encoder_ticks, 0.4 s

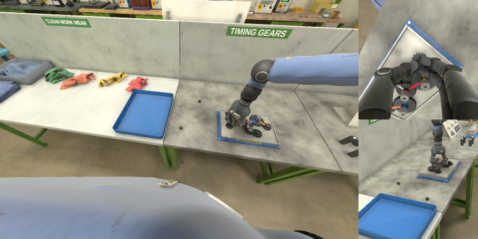R joints 102 34 -117 116 -68 2 123, 654 -144 78, -2 0 -100, 69 72 -2, 5, tips 0 -13 174, 15 15 177, -15 15 177. Torso joints 720. Base. Camera 121 20 717, 55 21 -81, 35 -93 0
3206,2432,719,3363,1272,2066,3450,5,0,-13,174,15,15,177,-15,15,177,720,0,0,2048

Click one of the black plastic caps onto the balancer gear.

3189,2428,712,3352,1280,2054,3443,0,0,-7,173,15,10,175,-15,10,175,718,0,0,2048
